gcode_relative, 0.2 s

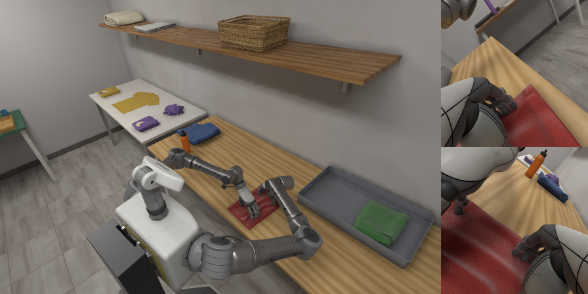R 673 -54 26, 1 2 -100, 23 97 2, 93, tips 10 -4 134, 25 105 136, 6 106 136, -12 106 131. L 529 -18 26, -1 -3 -100, 23 97 -3, 92, tips 10 3 134, 25 -105 136, 7 -105 136, -11 -106 132. Base. Camera -174 -575 1131, 57 58 -58, 66 -75 -9

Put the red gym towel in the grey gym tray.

T1 G91 G1 X0.1 Y0.0 Z-3.1 A0.0 B0.0 C0.0 S92.9
T2 G91 G1 X-0.3 Y-0.3 Z-2.9 A0.0 B0.0 C0.0 S89.1
T2 M100 (thumb) -0.2 -4.0 0.5
T2 M100 (index) -0.4 2.4 0.5
T2 M100 (middle) 0.0 1.0 0.0
T2 M100 (ring) 0.0 2.9 0.1
